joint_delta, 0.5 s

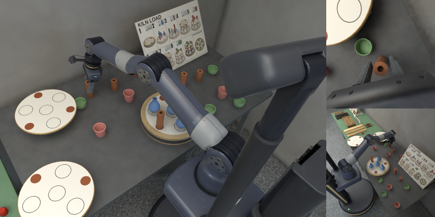R joints -10 72 27 14 76 -69, 729 170 67, 6 25 -97, 97 -24 0, 46. Torso joints 426. Base. Camera -151 501 974, 48 -44 -75, -61 -79 7

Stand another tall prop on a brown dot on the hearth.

R498510500500489500497 B500500500
